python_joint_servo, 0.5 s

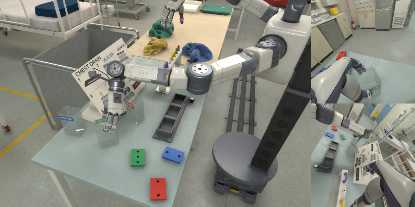R joints 114 -8 -86 51 119 -70 -19, 539 210 351, 0 0 -100, 16 99 0, 96, tips 15 -12 123, 21 106 124, 4 106 125, -13 107 122, -28 104 102. L joints 78 64 -74 44 40 -95 134, 489 789 118, 23 36 -91, 85 -53 1, 51, tips 16 -12 124, 24 -78 125, 7 -78 125, -10 -41 57, -22 -41 52. Torso joints 622. Camera -31 1167 724, 45 -63 -63, -81 -59 0
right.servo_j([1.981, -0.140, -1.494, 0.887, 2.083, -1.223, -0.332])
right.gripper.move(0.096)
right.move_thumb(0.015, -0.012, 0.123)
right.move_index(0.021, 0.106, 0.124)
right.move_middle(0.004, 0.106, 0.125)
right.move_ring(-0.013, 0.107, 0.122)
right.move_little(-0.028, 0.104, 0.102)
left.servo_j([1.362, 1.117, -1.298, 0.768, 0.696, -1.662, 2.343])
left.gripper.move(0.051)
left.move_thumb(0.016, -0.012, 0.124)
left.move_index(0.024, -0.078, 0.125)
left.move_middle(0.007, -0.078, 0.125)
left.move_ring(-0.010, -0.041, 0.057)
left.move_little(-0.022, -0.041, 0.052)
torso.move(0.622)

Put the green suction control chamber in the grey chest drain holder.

right.servo_j([1.982, -0.139, -1.494, 0.889, 2.083, -1.222, -0.331])
left.servo_j([1.381, 1.122, -1.296, 0.777, 0.684, -1.680, 2.325])
left.gripper.move(0.036)
left.move_thumb(0.016, -0.035, 0.120)
left.move_index(0.023, -0.066, 0.123)
left.move_middle(0.006, -0.067, 0.122)
left.move_ring(-0.011, -0.042, 0.056)
left.move_little(-0.021, -0.041, 0.052)
